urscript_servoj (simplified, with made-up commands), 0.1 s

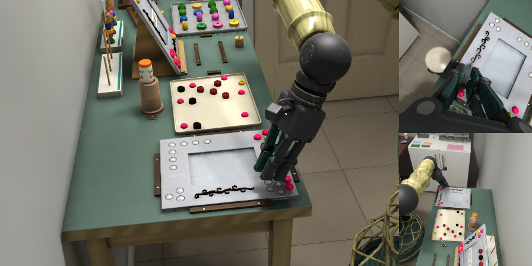R joints 118 5 85 123 87 71 -91, 464 258 876, 35 22 -91, 53 -85 0, 15. Torso joints 423. Camera 409 1018 1510, 20 -79 -58, -98 -20 -6
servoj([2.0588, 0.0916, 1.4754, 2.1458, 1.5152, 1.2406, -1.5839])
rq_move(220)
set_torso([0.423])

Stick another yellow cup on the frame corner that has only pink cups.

servoj([2.0568, 0.0901, 1.4732, 2.1461, 1.5123, 1.2389, -1.5818])
rq_move(225)
